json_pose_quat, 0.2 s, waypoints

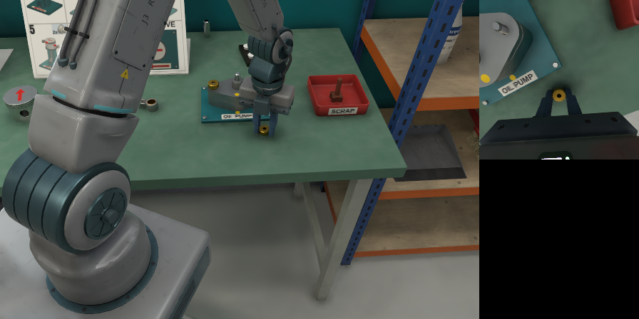R 512 -99 16, 0 0 -100, 6 -100 0, 25. Base. Camera -134 -303 625, 64 26 -73, 38 -92 0
{"arm": {"position": [0.512, -0.099, 0.016], "rotation": [0.000, -1.000, -0.030, 0.000], "gripper": 0.025}, "base": [0.000, 0.000, 0.000]}

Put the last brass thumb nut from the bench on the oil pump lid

{"arm": {"position": [0.512, -0.099, 0.035], "rotation": [0.000, -0.995, -0.100, 0.000], "gripper": 0.000}, "base": [0.000, 0.000, -0.001]}
